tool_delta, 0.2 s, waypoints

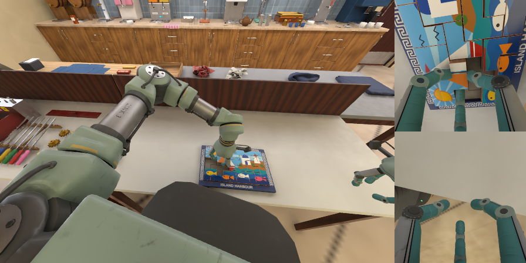R 570 451 155, 0 100 0, 94 0 -35, 44, tips 0 -30 146, 26 15 147, -26 15 146. L 112 555 315, 0 100 2, 32 2 -95, 30, tips 0 20 146, 21 -12 146, -21 -12 146. Base. Head 19 48. Camera 591, 0 75 67, 100 0 0

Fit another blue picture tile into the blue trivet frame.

R500500500500500500501t500501500i500500500m500500500 L500500500500500500486t500499500i499501500m501501500 B500500500 E500500
